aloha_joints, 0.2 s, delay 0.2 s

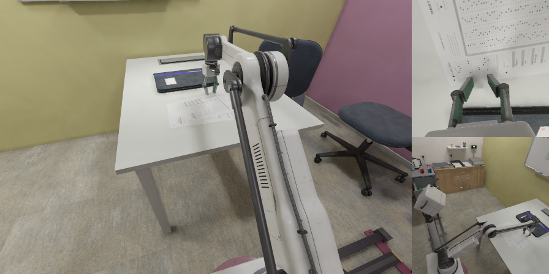R joints 4 57 96 0 90 -15, 913 -61 402, 0 0 -100, -20 98 0, 34. Torso joints 41. Base. Head -14 42. Camera 61 180 856, 72 -18 -67, -24 -97 0
[0.069, 0.993, 1.671, 0.001, 1.571, -0.266, 0.27, 0.041, 0.000, 0.000, 0.000, -0.245, 0.734]

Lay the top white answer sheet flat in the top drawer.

[0.069, 1.000, 1.693, 0.001, 1.573, -0.266, 0.27, 0.041, 0.000, 0.000, 0.000, -0.246, 0.734]
